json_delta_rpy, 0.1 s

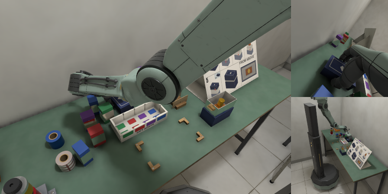R 596 -29 29, 6 -20 -98, -9 -98 19, 67, tips 20 12 149, 27 98 150, 5 98 150, -16 98 146. Base. Camera 85 312 631, 51 -51 -70, -70 -72 2

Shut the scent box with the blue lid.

{"arm": {"position": {"x": 0.1, "y": 0.0, "z": 11.0}, "grip": 0.45}}
